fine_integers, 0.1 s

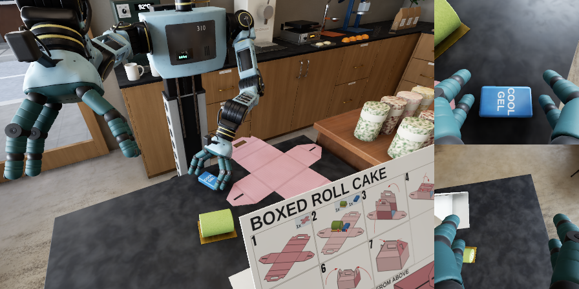R 720 -381 342, 59 -11 -80, -18 -98 0, 112, tips 19 -66 131, 19 66 131, -19 66 131, -19 -66 131. L 530 -140 29, 28 -59 -76, -91 -42 0, 89, tips 19 53 131, 19 -52 131, -19 -52 131, -19 52 131. Base. Camera 1009 -309 522, -74 32 -59, 43 90 -4
72020,-38135,34205,29166,-2621,9753,11170,1859,-6602,13109,1857,6581,13117,-1857,6580,13117,-1857,-6593,13112,53013,-13964,2853,22252,-14143,8277,8897,1857,5270,13129,1857,-5248,13109,-1857,-5248,13109,-1857,5248,13109,0,0,0

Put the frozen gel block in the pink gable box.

72010,-38152,34190,29160,-2619,9753,11170,1859,-6583,13117,1857,6567,13123,-1857,6567,13123,-1857,-6567,13123,53014,-13994,2703,22252,-14134,8288,8903,1857,5217,13115,1857,-5286,13103,-1857,-5286,13103,-1857,5282,13104,0,-1,0
